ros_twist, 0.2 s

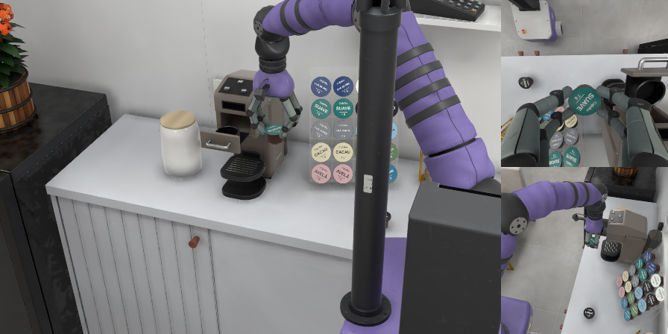R 355 477 250, 0 0 -100, -1 100 0, 35, tips 19 -25 146, 18 25 146, -18 26 147, -18 -25 146. Camera -992 -57 1069, 77 34 -54, 38 -92 -5

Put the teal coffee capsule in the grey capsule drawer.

twist: {linear: {x: -0.026, y: 0.189, z: 0.120}, angular: {x: 0.00, y: 0.00, z: 0.00}}
gripper: {position: 0.020}
thumb: {thumb_x: 0.000, thumb_y: 0.000, thumb_z: 0.000}
index: {index_x: 0.000, index_y: 0.000, index_z: 0.000}
middle: {middle_x: 0.000, middle_y: 0.000, middle_z: 0.000}
ring: {ring_x: 0.000, ring_y: 0.000, ring_z: 0.000}
